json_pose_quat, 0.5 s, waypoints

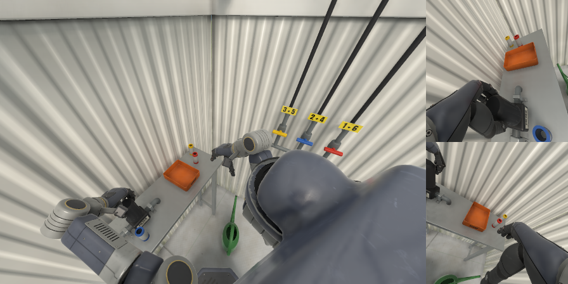R 338 -359 229, 0 0 -100, 100 0 0, 96, tips 15 -12 123, 21 106 124, 4 106 125, -13 107 122, -28 104 102. L 503 13 147, -1 0 -100, -73 69 1, 47, tips 14 -16 124, 21 -79 125, 4 -78 125, -13 -74 121, -28 -76 109. Base. Camera 92 -59 722, 53 -52 -68, -70 -71 0
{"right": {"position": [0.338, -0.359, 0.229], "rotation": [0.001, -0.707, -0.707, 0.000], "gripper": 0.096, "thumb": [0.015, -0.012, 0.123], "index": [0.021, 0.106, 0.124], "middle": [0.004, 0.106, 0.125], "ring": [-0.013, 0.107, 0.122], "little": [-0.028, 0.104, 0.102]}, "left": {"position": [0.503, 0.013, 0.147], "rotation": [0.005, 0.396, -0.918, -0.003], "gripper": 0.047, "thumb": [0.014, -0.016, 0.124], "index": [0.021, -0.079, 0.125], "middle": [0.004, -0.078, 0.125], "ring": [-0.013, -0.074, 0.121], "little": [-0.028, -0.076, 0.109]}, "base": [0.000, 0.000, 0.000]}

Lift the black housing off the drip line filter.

{"right": {"position": [0.338, -0.359, 0.228]}, "left": {"position": [0.503, 0.012, 0.151], "rotation": [-0.001, 0.794, -0.608, -0.003], "gripper": 0.033, "thumb": [0.018, -0.048, 0.116], "index": [0.020, -0.060, 0.122], "middle": [0.005, -0.067, 0.123], "ring": [-0.013, -0.071, 0.121], "little": [-0.028, -0.074, 0.109]}}
